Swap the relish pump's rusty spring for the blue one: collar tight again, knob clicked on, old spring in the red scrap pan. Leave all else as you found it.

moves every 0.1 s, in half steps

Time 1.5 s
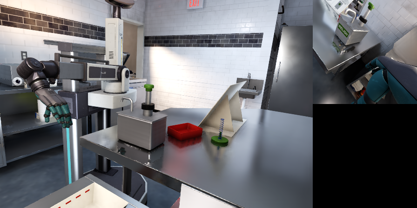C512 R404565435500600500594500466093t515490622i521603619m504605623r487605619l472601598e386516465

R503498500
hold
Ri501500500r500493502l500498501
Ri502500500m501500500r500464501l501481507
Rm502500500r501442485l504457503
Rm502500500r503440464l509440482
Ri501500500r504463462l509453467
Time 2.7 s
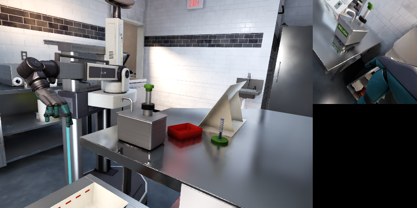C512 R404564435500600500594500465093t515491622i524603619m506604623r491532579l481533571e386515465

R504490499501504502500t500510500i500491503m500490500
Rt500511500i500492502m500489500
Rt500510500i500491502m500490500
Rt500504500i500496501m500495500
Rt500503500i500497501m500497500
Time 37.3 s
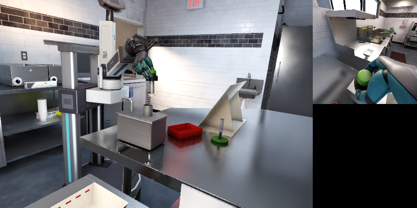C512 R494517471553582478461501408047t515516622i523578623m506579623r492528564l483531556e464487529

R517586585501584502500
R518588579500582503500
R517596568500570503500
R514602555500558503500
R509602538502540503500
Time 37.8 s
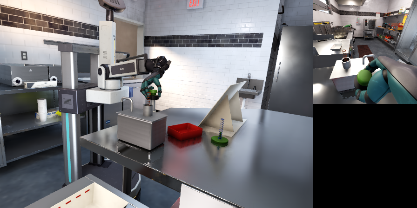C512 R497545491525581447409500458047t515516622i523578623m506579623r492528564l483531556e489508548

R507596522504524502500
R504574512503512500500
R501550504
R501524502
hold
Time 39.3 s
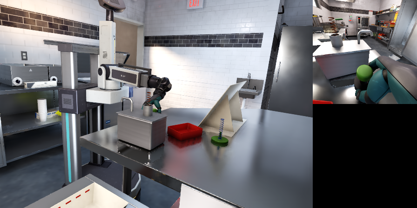C512 R498572493520582446406500465047t516516622i523578623m506579623r492528564l483531556e494532549

R500558500
R502552499
R502540499t501528492i499487498m500483495
R501522502t500510499i500496500m500494499r500500499
R501506502t500499500i500501500m500501500r500500499
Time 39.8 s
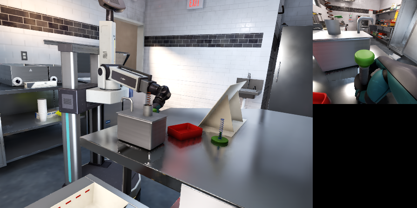C512 R498585493520582446406500465048t515516622i523578623m506579623r492528564l483531556e494542549

Rr499500500
R502498499i500501500m500501500r499500500
Rt500500499m500501500r500500499
Rt500498500i500503500m500503500r500500499
Rt500493500i500507500m500506500r500500503l500500503
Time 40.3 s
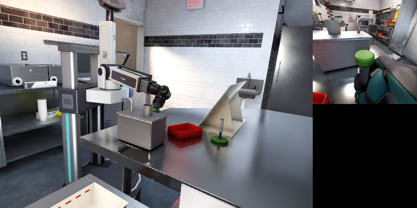C512 R498584493520582446406500465053t515513622i523581623m506582623r492528564l483531556e494542549

Rt500492500i500508500m500507500r500499505l500500508
Rt500496500i500505500m501503500r499502508l500500506
Rt499500500i501500500r500501506l500501509
Rt500502500i500498500
Ri500499500m500499500r500501503l500501505
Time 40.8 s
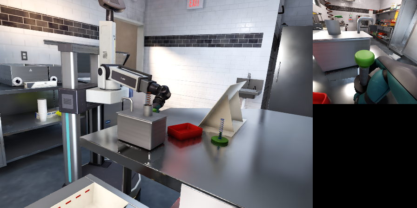C512 R498584493520582446406500465064t515508622i523586623m506587623r492530575l482531567e494542549

Rt500501500r499501502l500502504
R502496499r499501502l500501502
R502476499r500501502l500501502
R501450502r500501501l500500502
R501420502
R502398499
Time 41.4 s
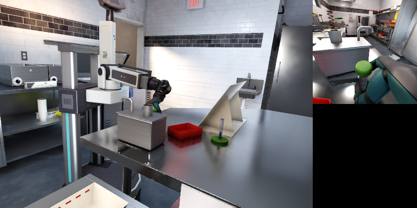C512 R498573493520582446406500465063t515509622i523587623m506587623r491531578l482532570e494533549

R502386496
R501382494501496502500t500502500i500498500m500498500
R499382483503484508500t500505500i500495500m500495500
R498388464505468514500t500508500i500492500m500492500
R494406439511448521500t500510500i500490500m500490500
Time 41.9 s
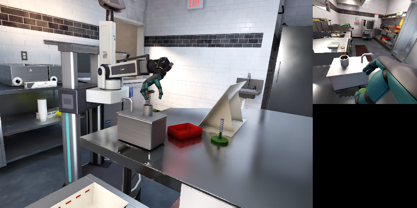C512 R497544491521584451410498457057t515511622i523583623m506584623r491532578l482532570e491506546

R493426422516430531500t500508500i500489500m500489500
R492444413517422532500t500506500i500495500m500494500
R492454410517420532500t500504500i500495500m500495500
R493458412517420532500t500505500
R494462414517420532500t500504498i500493499m500493498r500499498l501500499
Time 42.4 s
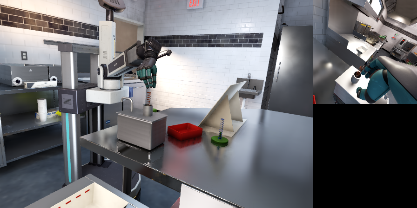C512 R494526468517597484467491406033t515523622i523571623m506571623r491532578l482532570e478489523

R496468420516424531500t500499500i500499500m500499500r500500499l500501500
R497478427513432527500t500499500
R498502451509456518500t500500501
R499526478503480508500t500502500m500501500
R501522494501492502500
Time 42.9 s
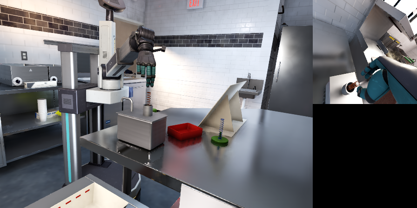C512 R493524453500600500517500401030t515524622i523570623m506570623r491532578l481533570e473482501

R502508499
hold
hold
R503520500
R503538500
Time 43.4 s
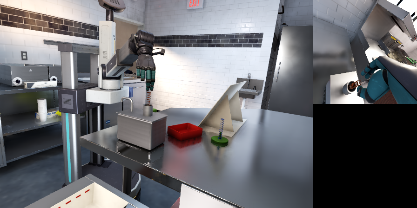C512 R492528453500600500518500402030t515525622i523570623m506570623r491532578l481533570e473484501

R504540502
R504534502t500501500i500498500m500498500
R503520500t500505500i500494500m500494500
Rt500508500i500491499m500491500
R501502502t500510500i500494499m500494500
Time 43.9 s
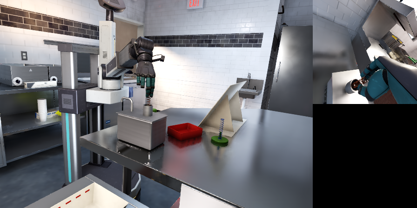C512 R493534453500600500518500402017t515531622i524562623m506563623r491532578l481533570e473491501

Rt500504500i500495499m500494500
Rt500503500i500498500
Rt500501499i500502500m500499499
Rt501506498i500501500m500498498r500499498l501499499
Rt501507497r500499496l502499496
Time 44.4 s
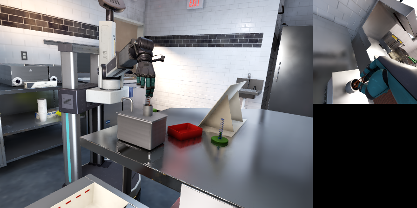C512 R493534453500600500518500402012t515534621i524562622m506560623r491531578l482532570e473491502

Rt500503499m500498499r500499496
Rt499501500r500499496l501499496
Rt499501500r500499496l501500497
Rr500499496
R503496500t500503499r500499496l501500498
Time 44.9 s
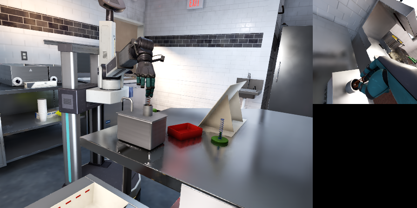C512 R493534453500600500518500402011t515535621i524562623m506560622r492530572l483531563e473491502

R503478500i499499500
R503456500r500500497
R503428500t500503499i500498500r500500497
R512416506498498504500t500504499m500497500l501500500
R542448526494490515500r500500497l501500499
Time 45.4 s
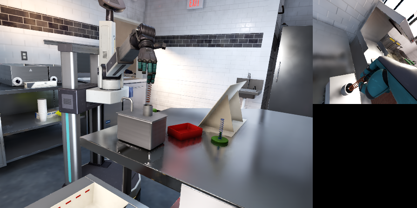C512 R494518454498600499519499402010t515535621i524562623m506559623r492529569l483531562e474479502

R576498547491482524500t500505498i499497499m500497499
R591540556489480529500r500500497l501500499
R592562558489478529500t500506498m499496498r500500496l500500498
R592570558488478527500
R592572558488478527500r499500496l500500498
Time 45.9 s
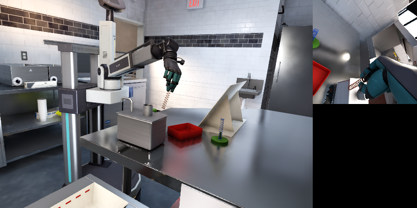C512 R518532469473595485539497408009t516536621i523562622m506559622r492529566l483531558e499488517

R589572557489478529500t500503500i500498500m500498500l501500500
R589572557489480529500t499504499m500498499r500500499l501500501
R580570552489482526500l501500502
R567570545493484520500t500505498
R541560527496490511500t500506498i500497499m500497499l501500501
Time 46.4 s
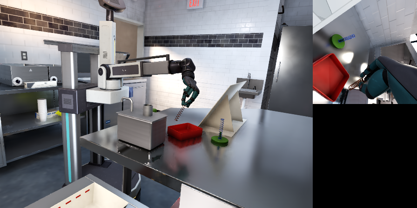C512 R538551483455584471555500416010t515536621i523562623m506559623r492529565l483531558e522508533

R517546509498496504500m500496499r499500498l501500500
R504524502t500507498i499496499m500495499l501500499
Rt500504499i499498500m500497499l501500500
Rr500501499l501500502
Rr500501500
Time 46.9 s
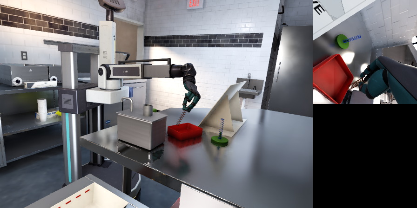C512 R539555483455584470555500417010t515536622i523562623m506559623r492529565l483531558e524514535

R502504499r500501501l501500503
R503524500
R504546502
R505560504
R509562506
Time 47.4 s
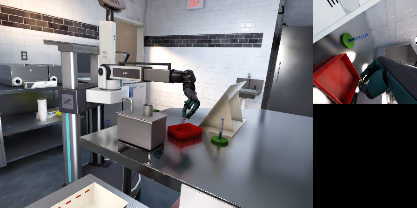C512 R540564484455584470555500417010t515535622i523561623m506559623r492530567l483530560e524521535

R521552511
R529542518
R530542520
R525546516
R519546511
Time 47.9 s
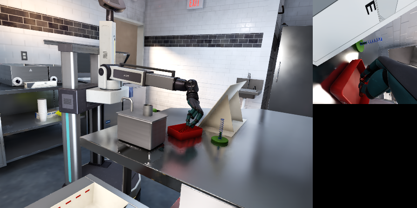C512 R547579488454584470555500417010t515535622i523561623m506558622r492530567l483530560e530532538

R512540506t500504499m500499500
R505524504t500502500i500499500r499500500l500500501
Rt500500499i500501500m500501500r500500499l500500499
Rt500500499r500500499l501500500
Rt500500499m500501500r501500500l501500500
Rt500499500i500501500m500502500
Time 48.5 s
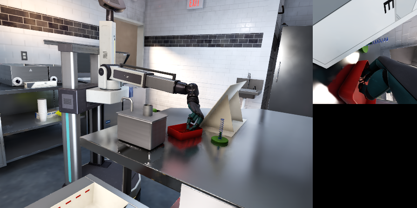C512 R548583489455584470555500417013t515533622i523563623m506559623r493530567l483530559e531537539

Rt500497500i500503500m500503500
Rt500494500i500507500m500508500r499500503l500500502
Rt500494500m500508500l500500505
Ri500503500r499500503l500501508
Rr499500503l500501506
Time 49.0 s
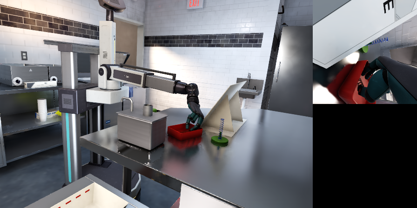C512 R548583489455584470555500417026t515527622i523569623m506568623r492530571l483530564e531537539

Rr499501503l500501504
Rr499501503
Rr500501503l500501502
Rr500501503l501501502
Rl501501502
Rl500501502
R502496499t500498500i501502499m500502500r500500501l500501502
R502476499
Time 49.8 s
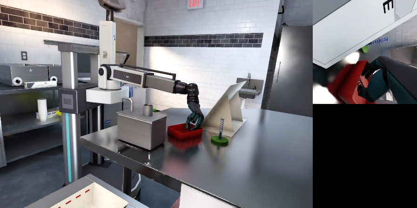C512 R548583489455584470555500417028t515526622i523569623m506569623r491532578l482532570e532537539

R502454499500498500500i500501500
R511430494505494496500
R525414483511490491500
R550422467519480483500
R573436454529468472500
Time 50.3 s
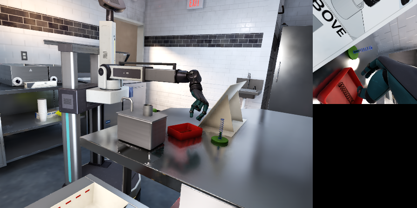C512 R554564485464589473563502422031t514525622i523570623m506571623r491532578l482532570e532518532

R584444446534464469500
R586446444534464466500
R583454447533466467500
R572468452528470471500
R546500468518480481500
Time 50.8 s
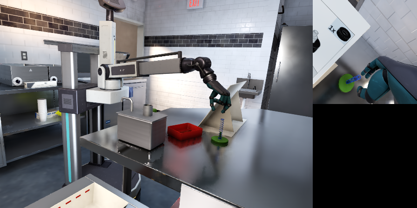C512 R577551472495600496585502447031t514525622i523570623m506571623r491532578l482532570e536504502

R521524484509490488500
R508522497
hold
hold
R500502500
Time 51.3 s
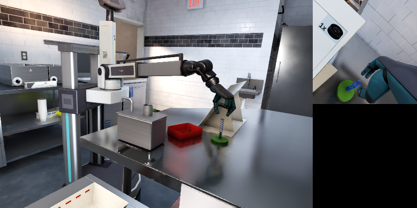C512 R580555470500600500587500451031t514525622i523570623m506571623r491532578l482532570e536507498

hold
hold
R502518499
R502538499
R502542499
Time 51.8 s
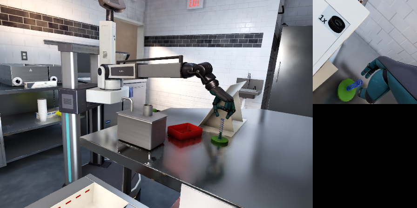C512 R580559470500600500587500451031t514525622i523570623m506571623r491532578l482532570e536511498

R500534497t501501500i500498500m500499500
R502520499t501505500i500494500m500495500
Rt500508500i500491499m500492500
Rt500510500i500494499m500490500
R500500500t500503500i500495499m500496500
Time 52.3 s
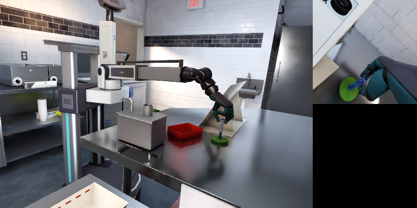C512 R580564469500600500587499451016t515532622i523562622m506563623r491532578l482532570e536515497

Rt500503500i500498500m500496500
Rt500503500
Ri500499500
Rt500501499i500501500
Rt501505498i500499500m500497499r500499497l501500498
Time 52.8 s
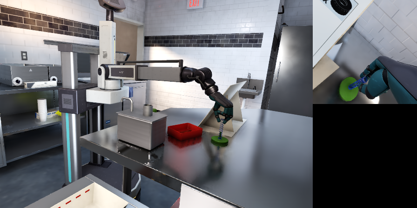C512 R580564469500600500587499451012t515534622i524561623m506560623r491532578l482532570e536515497

Rt501508497i499497499m500495498r500499496l502499496
Rr500499496
Rt500508498m500495498r500499496l502499496
Rr500499496l501499496
Rr500499496l501499496
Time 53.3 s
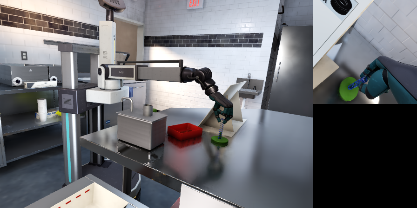C512 R580564469500600500587499451010t515535622i523561622m506559623r492530573l483531564e536515497

R502496499r500499496l501499496
R502478499r500499496l501500496
R500456500r500499496
R498428501r500499496
R489410499501502502500r500500496l500500498
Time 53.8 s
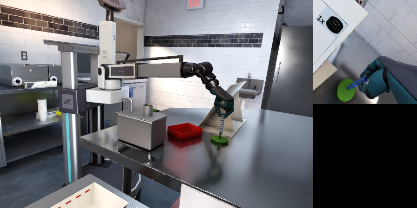C512 R580554469500600500587499451010t515535622i523561622m506559623r492529568l484530559e536507497

R456412491501508502500
R421426485500514500500r500500496l500501499
R398442482500518500500
R390456481500520500500
R387462478500520500500
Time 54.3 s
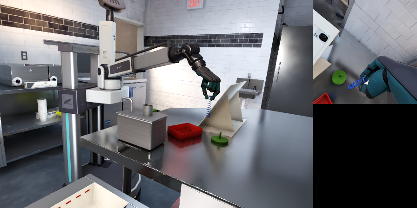C512 R558535465501600500580499440010t515535622i523561622m506559623r492528565l483531556e517491498

R387462478501520502500
R387462478501520502500
R386460479500520503500
R386462479500520503500
R387462478501520502500
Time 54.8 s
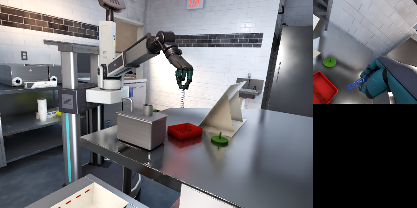C512 R526524460501600500567499425010t515535622i523561622m506559623r492528565l483531556e491482498

R387462478501520502500
R387462478500518503500
R393468479500518503500
R408480482501518502500
R440506488500512500500
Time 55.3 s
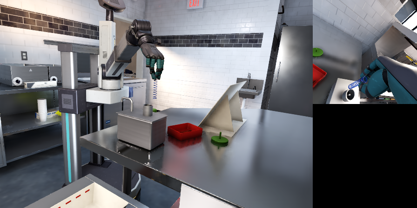C512 R496516454501600500553500415010t515535622i523561622m506559623r492528565l483531556e469475497

R474526495t499507498i500497500m500495498
R494522499
R500508500500500503500
Rt499506498i500498500
Rt500504498i500499500m500496498r500501499l501500502
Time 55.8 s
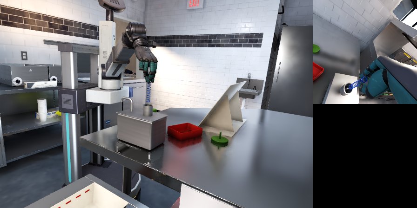C512 R492519453500600500551500414010t514535622i524560622m506559623r492528565l483531556e466478497

R503504500r500501500l500500503
R503516500t500505498r499501501l500500504
R503528500
R503530500
R501528502
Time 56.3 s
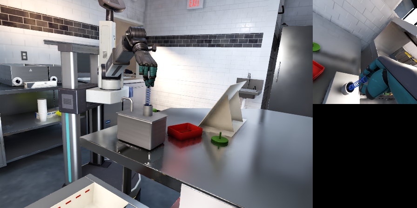C512 R492524453500600500551500414010t514534622i524560622m506559623r492530567l483531559e466482497

R501532502
R503534500
R502536499
R502534499
R503518500
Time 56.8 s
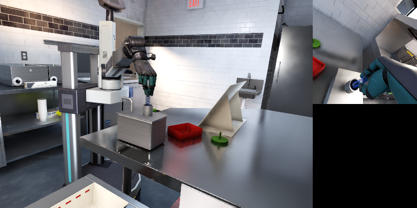C512 R492534453500600500551500414010t514534622i524560622m506559623r492530567l483531559e465490498

R503504500
hold
Rt501505499r500500499l501500502
Rt501504499m500497499l501500501
Rt500501500i500499500m500499500r500500499l500500501
R503498500t499500500i500501500m500501500r500500499l500500499
